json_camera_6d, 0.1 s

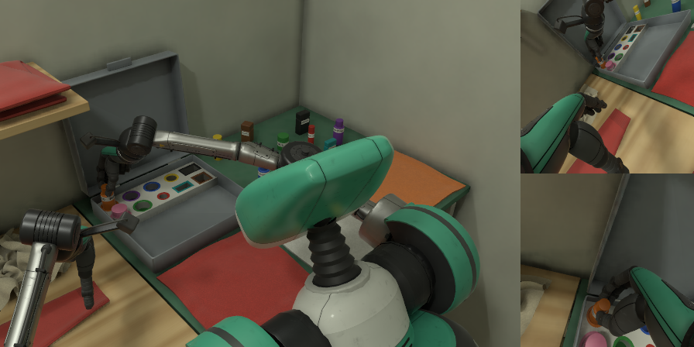R -358 31 1212, -29 84 45, -46 -54 71, 15, tips 15 29 124, 24 59 125, 6 59 125, -10 43 56, -22 42 51. L -299 180 902, 0 83 56, 28 54 -80, 96, tips 15 12 123, 21 -106 124, 4 -106 125, -13 -107 122, -28 -104 102. Base. Camera 789, 0 -83 -56
{"right": {"position": [-0.358, 0.031, 1.212], "rotation": [-0.838, 0.003, -0.546, -0.462, -0.536, 0.706], "gripper": 0.015, "thumb": [0.015, 0.029, 0.124], "index": [0.024, 0.059, 0.125], "middle": [0.006, 0.059, 0.125], "ring": [-0.010, 0.043, 0.056], "little": [-0.022, 0.042, 0.051]}, "left": {"position": [-0.299, 0.180, 0.902], "rotation": [0.960, -0.157, 0.230, 0.279, 0.536, -0.797], "gripper": 0.096, "thumb": [0.015, 0.012, 0.123], "index": [0.021, -0.106, 0.124], "middle": [0.004, -0.106, 0.125], "ring": [-0.013, -0.107, 0.122], "little": [-0.028, -0.104, 0.102]}, "base": [0.000, 0.000, 0.000]}

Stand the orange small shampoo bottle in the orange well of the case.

{"right": {"position": [-0.358, 0.032, 1.213], "rotation": [-0.838, 0.002, -0.546, -0.462, -0.536, 0.706], "gripper": 0.000, "thumb": [0.017, 0.039, 0.122], "index": [0.022, 0.052, 0.123], "middle": [0.006, 0.056, 0.124], "ring": [-0.010, 0.043, 0.055], "little": [-0.021, 0.041, 0.052]}, "left": {"position": [-0.299, 0.180, 0.902], "rotation": [0.960, -0.157, 0.230, 0.279, 0.536, -0.797], "gripper": 0.096, "thumb": [0.015, 0.012, 0.123], "index": [0.021, -0.106, 0.124], "middle": [0.004, -0.106, 0.125], "ring": [-0.013, -0.107, 0.122], "little": [-0.028, -0.104, 0.102]}, "base": [0.000, 0.000, 0.000]}
